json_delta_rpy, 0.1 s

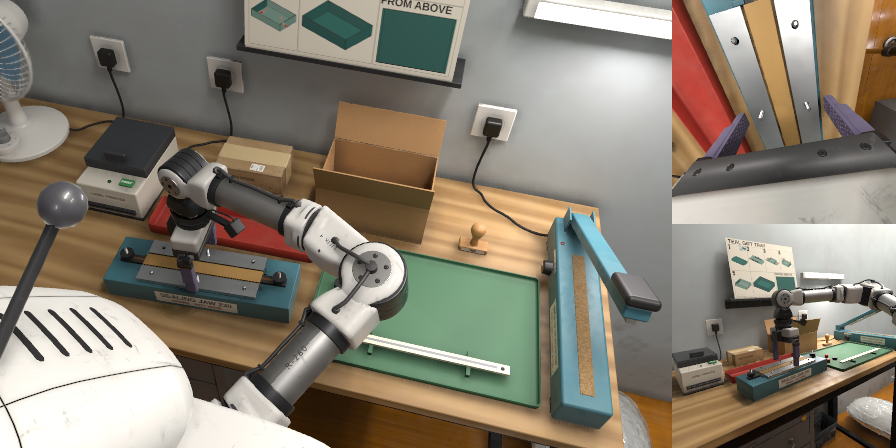R 657 160 84, -1 0 -100, -99 -11 1, 105. Base. Camera 58 -219 945, 66 14 -74, 26 -97 5

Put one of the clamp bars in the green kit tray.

{"arm": {"position": {"x": 0.0, "y": 0.1, "z": -3.1}}}
